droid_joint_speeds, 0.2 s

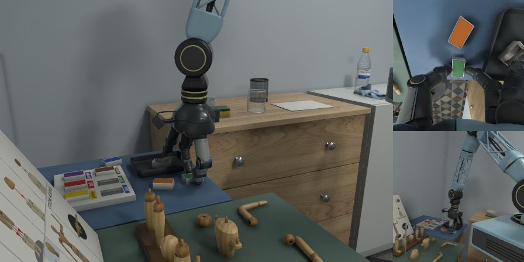R joints 6 41 -1 120 -7 17 61, 619 -80 27, 3 -5 -100, 48 -87 6, 27, tips 0 -27 176, 30 120 161, 0 24 178, -30 124 157. Torso joints 481. Base. Camera 540 679 349, 9 -96 -28, -100 -9 -1

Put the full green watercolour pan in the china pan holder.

[0.00, -0.01, 0.00, 0.00, 0.00, 0.00, 0.00, 0.92, 0.000, 0.000, 0.000, 0.000, -0.007, 0.005, 0.000, -0.004, -0.006, 0.000, -0.012, 0.015, 0.000, 0.000, 0.000, 0.00]
